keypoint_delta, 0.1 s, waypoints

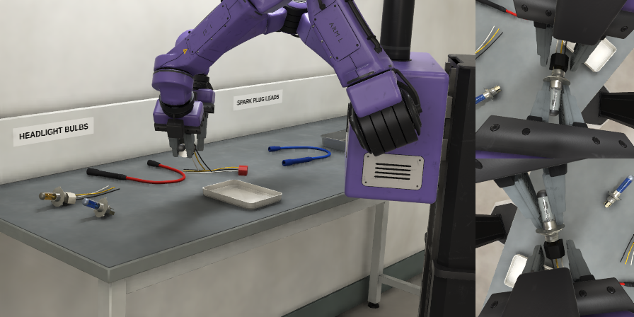R -91 405 1693, -3 97 -25, -99 0 13, 40. L -99 400 1632, 7 84 54, 99 0 -14, 19. Base. Camera 557, 1 25 97, 100 -4 0

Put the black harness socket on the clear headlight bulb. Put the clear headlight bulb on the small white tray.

R503506524500500500500500501 L499500499483500504521500499 B500500500
